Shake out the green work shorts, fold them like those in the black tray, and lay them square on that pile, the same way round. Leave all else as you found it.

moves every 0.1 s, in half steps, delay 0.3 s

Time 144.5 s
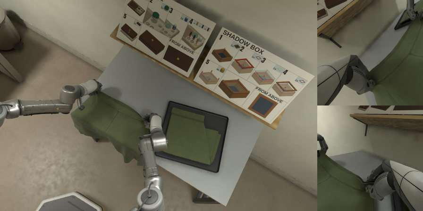C569 R511864362463589526525483595000t518548631i526561635m506559635r489554631e514776251 L439865403508598518425517436000t518454632i518440635m506441634r489446631e345784338

Rt502522489 Lt503475488
Rt502522489 Lt503475488
Rt502522489 Lt503475488
Rt502522489 Lt503475488
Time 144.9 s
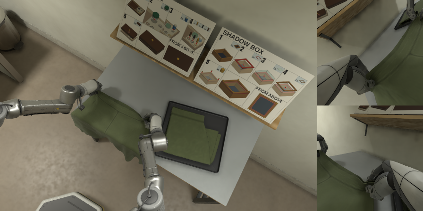C569 R511864362463589526525483595000t518548631i526561635m506559635r489554631e514776251 L439865403508598518425517436000t518454632i518440635m506441634r489446631e345784338

Rt502522489 Lt503475488
Rt502522489 Lt503475488
Rt502522489 Lt503475488
Rt502522489 Lt503475488
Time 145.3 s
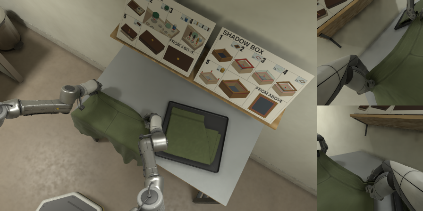C569 R511864362463589526525483595000t518548631i526561635m506559635r489554631e514776251 L439865403508598518425517436000t518454632i518440635m506441634r489446631e345784338

Rt502522489 Lt503475488
Rt502522489 Lt503475488
Rt502522489 Lt503475488
Rt502522489 Lt503475488
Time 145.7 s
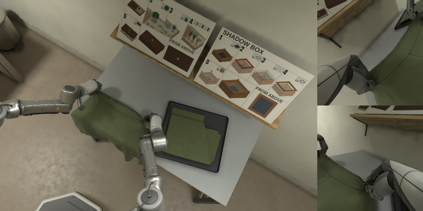C569 R511864362463589526525483595000t518548631i526561635m506559635r489554631e514776251 L439865403508598518425517436000t518454632i518440635m506441634r489446631e345784338

Rt502522489 Lt503475488
Rt502522489 Lt503475488
Rt502522489 Lt503475488
Rt502522489 Lt503475488
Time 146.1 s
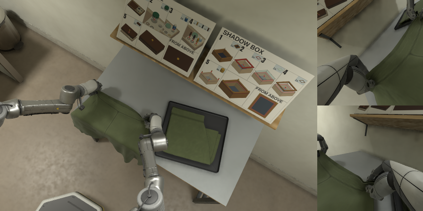C569 R511864362463589526525483595000t518548631i526561635m506559635r489554631e514776251 L439865403508598518425517436000t518454632i518440635m506441634r489446631e345784338

Rt502522489 Lt503475488
Rt502522489 Lt503475488
Rt502522489 Lt503475488
Rt502522489 Lt503475488
